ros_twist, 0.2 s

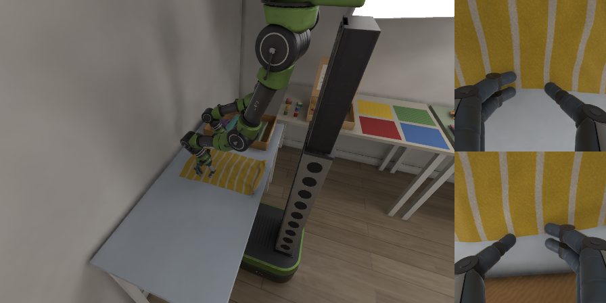R 429 -122 843, 0 0 -100, 100 1 0, 38, tips 0 -28 145, 12 27 146, -12 27 146. L 418 131 844, 0 0 -100, -100 0 0, 37, tips 0 28 145, 12 -27 147, -12 -26 147. Base. Camera -9 876 1760, 27 -70 -66, -93 -36 0

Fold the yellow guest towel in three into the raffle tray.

right_twist: {linear: {x: -0.001, y: 0.012, z: -0.059}, angular: {x: 0.00, y: 0.00, z: 0.00}}
right_gripper: {position: 0.038}
right_thumb: {thumb_x: 0.000, thumb_y: 0.000, thumb_z: 0.000}
right_index: {index_x: 0.000, index_y: 0.000, index_z: 0.000}
right_middle: {middle_x: 0.000, middle_y: 0.000, middle_z: 0.000}
left_twist: {linear: {x: -0.001, y: 0.004, z: -0.055}, angular: {x: 0.00, y: 0.00, z: 0.00}}
left_gripper: {position: 0.037}
left_thumb: {thumb_x: 0.000, thumb_y: 0.000, thumb_z: 0.000}
left_index: {index_x: 0.000, index_y: 0.000, index_z: 0.000}
left_middle: {middle_x: 0.000, middle_y: 0.000, middle_z: 0.000}
cmd_vel: {linear: {x: 0.000, y: 0.000}, angular: {z: 0.00}}
